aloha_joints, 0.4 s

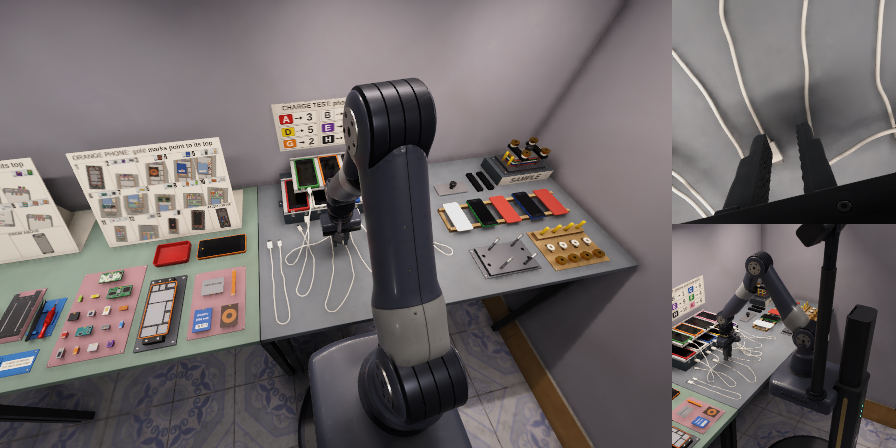R joints -5 45 98 0 38 4, 472 38 43, -1 0 -100, -3 100 0, 23. Torso joints 567. Base. Head -11 52. Camera 15 140 735, 60 -12 -79, -19 -98 0
[-0.091, 0.780, 1.708, -0.003, 0.661, 0.063, 0.21, 0.567, 0.000, 0.000, 0.000, -0.190, 0.909]

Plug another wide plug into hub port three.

[-0.125, 0.839, 1.517, 0.003, 0.791, 0.132, 0.21, 0.567, 0.000, 0.000, 0.000, -0.191, 0.908]
